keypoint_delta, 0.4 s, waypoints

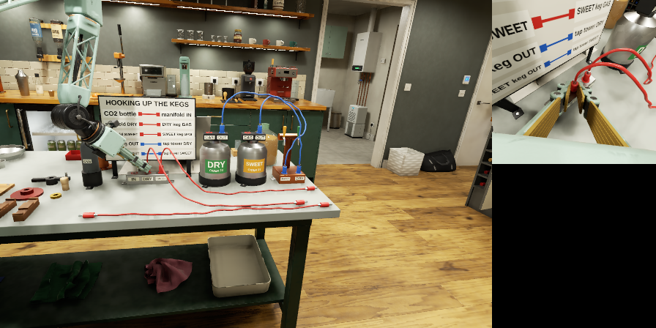R -408 417 1113, 46 68 57, 78 0 -63, 17. Camera 497, 2 33 94, 100 -5 0

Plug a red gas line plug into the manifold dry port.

R501514501512501489486500510
